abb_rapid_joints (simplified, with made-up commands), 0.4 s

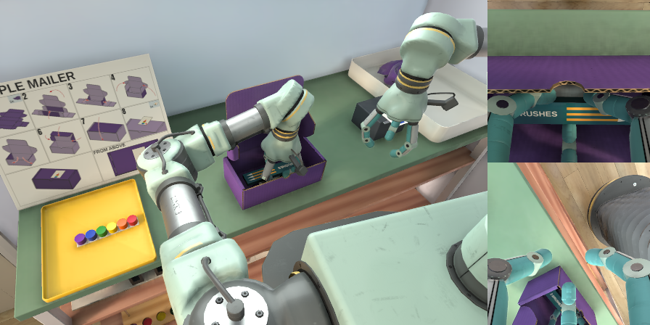R joints 110 49 -97 125 -109 109 90, 392 -213 177, 0 0 -100, -64 77 0, 45, tips 0 -31 147, 26 15 147, -26 15 147. L joints 73 13 -75 99 -159 131 163, 483 9 43, 10 3 -99, -64 77 -5, 41, tips 0 28 145, 24 -12 145, -28 -15 146. Torso joints 318. Base. Camera -33 234 665, 67 -18 -73, -26 -97 0
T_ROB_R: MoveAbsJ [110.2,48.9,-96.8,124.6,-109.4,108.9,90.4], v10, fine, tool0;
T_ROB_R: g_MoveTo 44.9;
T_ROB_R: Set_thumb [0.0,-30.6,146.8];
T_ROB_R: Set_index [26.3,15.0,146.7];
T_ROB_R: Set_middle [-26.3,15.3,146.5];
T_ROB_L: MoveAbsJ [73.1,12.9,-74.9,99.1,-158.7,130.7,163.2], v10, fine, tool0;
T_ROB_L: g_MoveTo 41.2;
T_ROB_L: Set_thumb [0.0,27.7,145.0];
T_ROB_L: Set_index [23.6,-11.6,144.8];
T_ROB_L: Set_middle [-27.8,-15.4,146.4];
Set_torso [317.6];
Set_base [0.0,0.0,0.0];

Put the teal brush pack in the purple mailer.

T_ROB_R: MoveAbsJ [110.2,48.8,-96.9,124.4,-109.4,108.9,90.2], v10, fine, tool0;
T_ROB_R: g_MoveTo 45.0;
T_ROB_R: Set_thumb [0.0,-30.9,146.9];
T_ROB_R: Set_index [26.3,15.3,146.6];
T_ROB_R: Set_middle [-26.1,14.8,146.7];
T_ROB_L: MoveAbsJ [72.7,12.8,-75.0,98.8,-159.0,130.3,163.2], v10, fine, tool0;
T_ROB_L: g_MoveTo 51.0;
T_ROB_L: Set_thumb [0.0,32.9,145.5];
T_ROB_L: Set_index [28.8,-14.6,145.3];
T_ROB_L: Set_middle [-32.2,-17.5,146.7];
